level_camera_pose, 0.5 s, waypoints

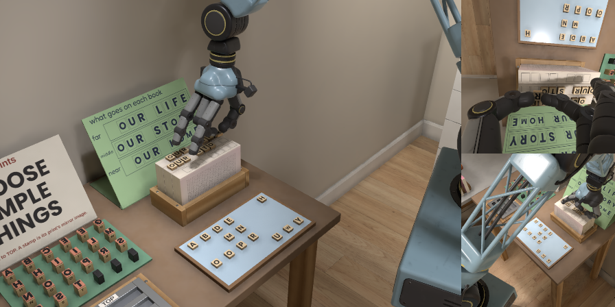R -45 664 1082, -9 99 -10, -70 -14 -70, 10, tips 0 -18 157, 30 105 171, 0 15 160, -30 105 171. Camera 1608, -1 56 83, 100 2 0
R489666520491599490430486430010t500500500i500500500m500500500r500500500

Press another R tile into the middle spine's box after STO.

R488668522491599490430486430000t500501499m500498498
